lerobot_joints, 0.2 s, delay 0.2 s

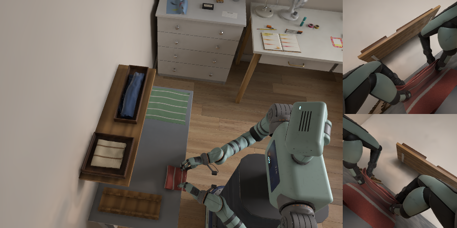R joints 5 16 -35 111 -34 -31 70, 467 -53 833, 66 31 -68, 69 10 72, 0, tips 13 25 105, 17 37 104, 4 37 105. L joints 7 16 -37 109 -33 -31 70, 468 32 834, 65 -34 -68, -69 13 -72, 0, tips 13 -24 105, 17 -35 103, 3 -37 105. Torso joints 245. Base. Camera 515 457 2111, 3 -55 -83, -99 -11 4
{"right_j1.pos": 4.7, "right_j2.pos": 16.2, "right_j3.pos": -34.7, "right_j4.pos": 110.9, "right_j5.pos": -34.4, "right_j6.pos": -30.7, "right_j7.pos": 69.7, "right_grip.pos": 0, "right_thumb_x.pos": 13.3, "right_thumb_y.pos": 25.2, "right_thumb_z.pos": 104.7, "right_index_x.pos": 17.1, "right_index_y.pos": 37.2, "right_index_z.pos": 103.7, "right_middle_x.pos": 3.8, "right_middle_y.pos": 37.2, "right_middle_z.pos": 105.4, "left_j1.pos": 7.3, "left_j2.pos": 15.8, "left_j3.pos": -36.9, "left_j4.pos": 109.3, "left_j5.pos": -33.5, "left_j6.pos": -30.9, "left_j7.pos": 69.7, "left_grip.pos": 0, "left_thumb_x.pos": 13.5, "left_thumb_y.pos": -24.5, "left_thumb_z.pos": 104.6, "left_index_x.pos": 17.2, "left_index_y.pos": -35.4, "left_index_z.pos": 102.9, "left_middle_x.pos": 3.1, "left_middle_y.pos": -37.2, "left_middle_z.pos": 105.1, "t1.pos": 245.4, "forward.pos": 0.0, "left.pos": 0.0, "turn_left.pos": 0.0}

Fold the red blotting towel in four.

{"right_j1.pos": 4.6, "right_j2.pos": 16.2, "right_j3.pos": -34.7, "right_j4.pos": 110.9, "right_j5.pos": -34.5, "right_j6.pos": -30.6, "right_j7.pos": 69.7, "right_grip.pos": 69, "right_thumb_x.pos": 12.7, "right_thumb_y.pos": 1.6, "right_thumb_z.pos": 104.6, "right_index_x.pos": 18.0, "right_index_y.pos": 73.3, "right_index_z.pos": 106.7, "right_middle_x.pos": 3.7, "right_middle_y.pos": 73.7, "right_middle_z.pos": 106.5, "left_j1.pos": 7.3, "left_j2.pos": 15.9, "left_j3.pos": -36.9, "left_j4.pos": 109.4, "left_j5.pos": -33.3, "left_j6.pos": -31.0, "left_j7.pos": 69.7, "left_grip.pos": 70, "left_thumb_x.pos": 12.7, "left_thumb_y.pos": -1.8, "left_thumb_z.pos": 104.8, "left_index_x.pos": 18.9, "left_index_y.pos": -73.3, "left_index_z.pos": 106.4, "left_middle_x.pos": 3.4, "left_middle_y.pos": -73.9, "left_middle_z.pos": 106.1, "t1.pos": 245.4, "forward.pos": 0.1, "left.pos": -0.2, "turn_left.pos": 0.0}
